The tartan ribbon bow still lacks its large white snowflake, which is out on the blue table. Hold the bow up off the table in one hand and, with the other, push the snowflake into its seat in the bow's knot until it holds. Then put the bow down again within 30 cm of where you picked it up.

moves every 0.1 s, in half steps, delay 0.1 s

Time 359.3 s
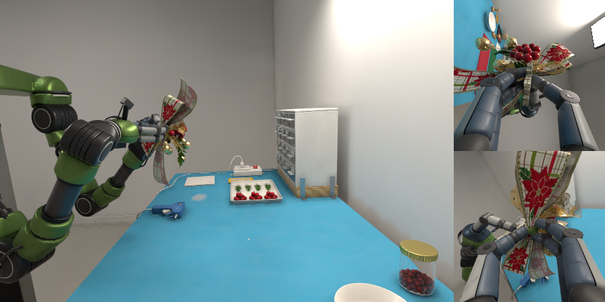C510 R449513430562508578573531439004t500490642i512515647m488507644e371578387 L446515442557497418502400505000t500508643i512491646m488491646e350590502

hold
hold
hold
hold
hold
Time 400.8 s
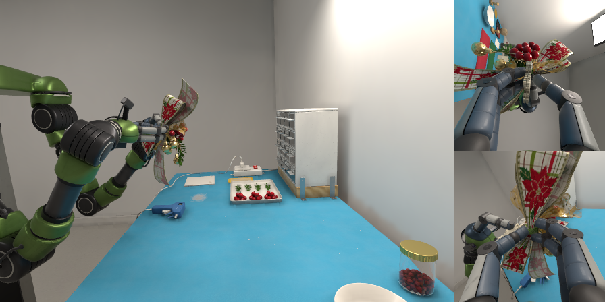C510 R449513430562508578573532439004t500491642i512516647m488507644e371578387 L446515443553496415503400506010t500514646i512486647m488487646e351590502

hold
hold
hold
hold
hold
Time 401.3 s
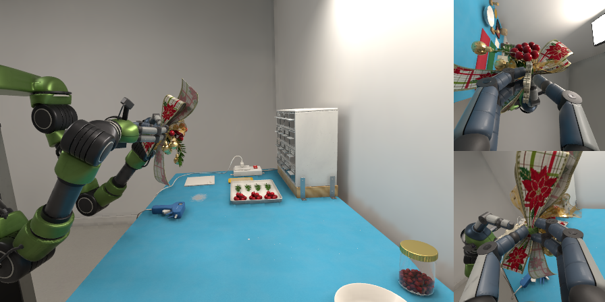C510 R449513430562508578573532439004t500491642i512516647m488507644e371578387 L446515443553496415503400506010t500514646i512486647m488487646e351590502

hold
hold
hold
hold
hold
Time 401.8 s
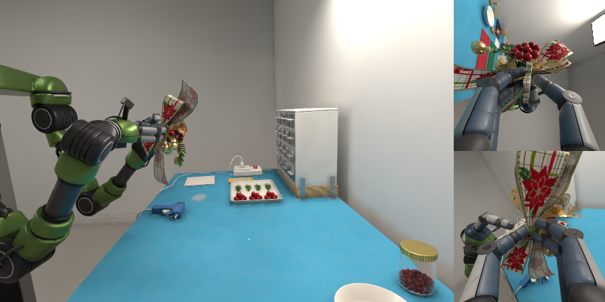C510 R449513430562508578573532439004t500491642i512516647m488507644e371578387 L446515443553496415503400506010t500514646i512486647m488487646e351590502

hold
hold
hold
hold
hold
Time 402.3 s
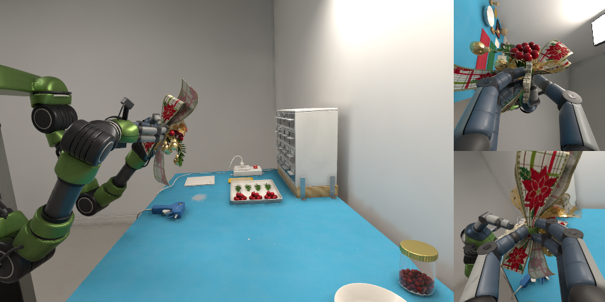C510 R449513430562508578573532439004t500491642i512516647m488507644e371578387 L446515443553496415503400506010t500514646i512486647m488487646e351590502

hold
hold
hold
hold
hold
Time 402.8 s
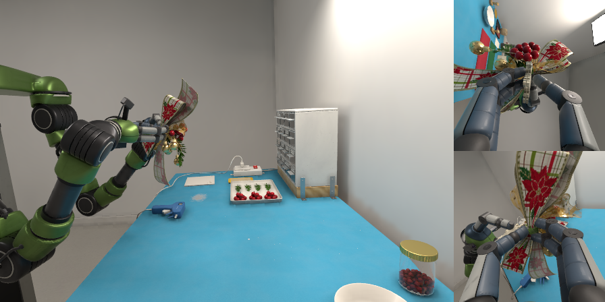C510 R449513430562508578573532439004t500491642i512516647m488507644e371578387 L446515443553496415503400506010t500514646i512486647m488487646e351590502

hold
hold
hold
hold
hold
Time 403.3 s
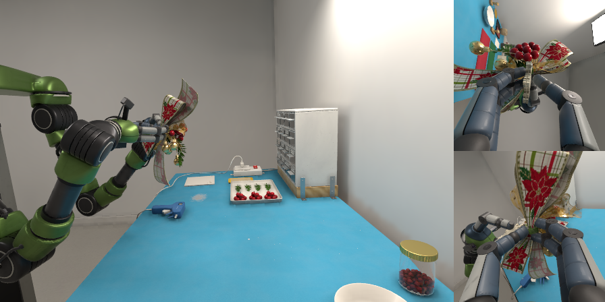C510 R449513430562508578573532439004t500491642i512516647m488507644e371578387 L446515443553496415503400506010t500514646i512486647m488487646e351590502

L496498500
L495498498
L494498497
L494498497
L494498497
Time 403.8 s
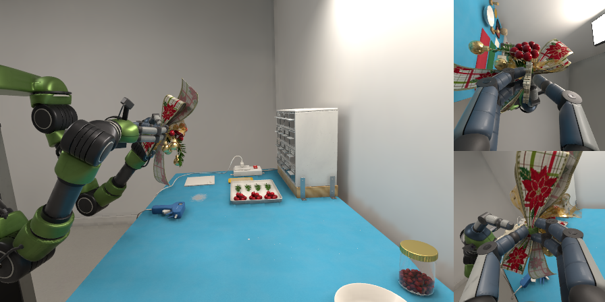C510 R449513430562508578573532439004t500491642i512516647m488507644e371578387 L446515443553496415503400506010t500514646i512486647m488487646e351590502

L492498498
L491498500
hold
hold
hold
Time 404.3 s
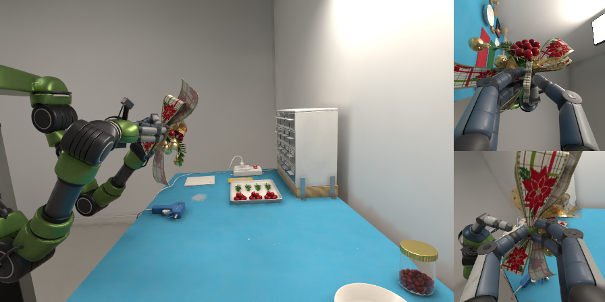C510 R449513430562508578573532439004t500491642i512516647m488507644e371578387 L445515443553496415503400506010t500514646i512486647m488487646e350590502

hold
hold
hold
hold
hold
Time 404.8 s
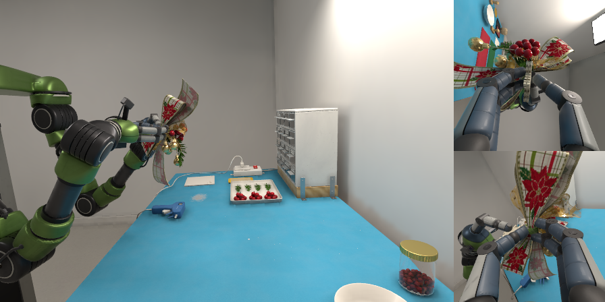C510 R449513430562508578573532439004t500491642i512516647m488507644e371578387 L445515443553496415503400506010t500514646i512486647m488487646e350590502

hold
hold
hold
hold
hold
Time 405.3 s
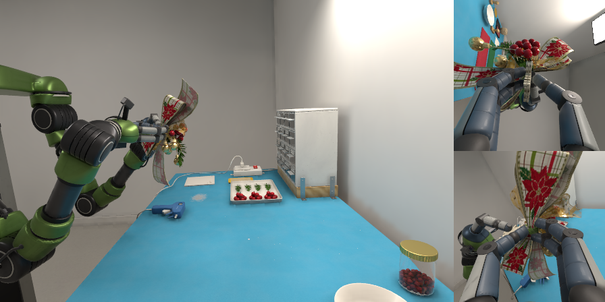C510 R449513430562508578573532439004t500491642i512516647m488507644e371578387 L445515443553496415503400506010t500514646i512486647m488487646e350590502

hold
hold
hold
hold
hold
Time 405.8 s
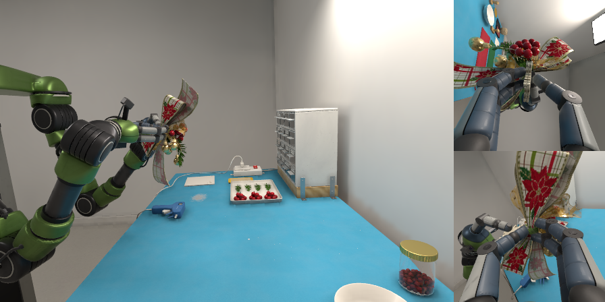C510 R449513430562508578573532439004t500491642i512516647m488507644e371578387 L445515443553496415503400506010t500514646i512486647m488487646e350590502

hold
hold
hold
hold
hold
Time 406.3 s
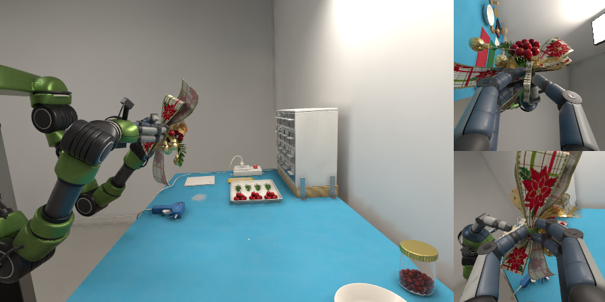C510 R449513430562508578573532439004t500491642i512516647m488507644e371578387 L445515443553496415503400506010t500514646i512486647m488487646e350590502

hold
hold
hold
hold
hold
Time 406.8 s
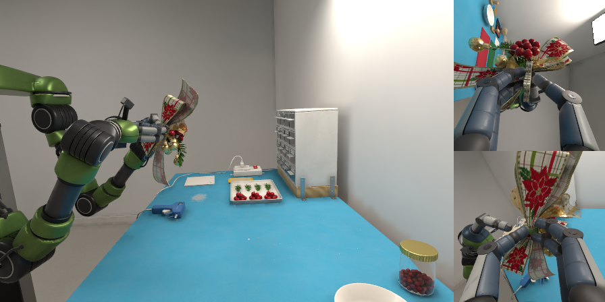C510 R449513430562508578573532439004t500491642i512516647m488507644e371578387 L445515443553496415503400506010t500514646i512486647m488487646e350590502

hold
hold
hold
hold
hold
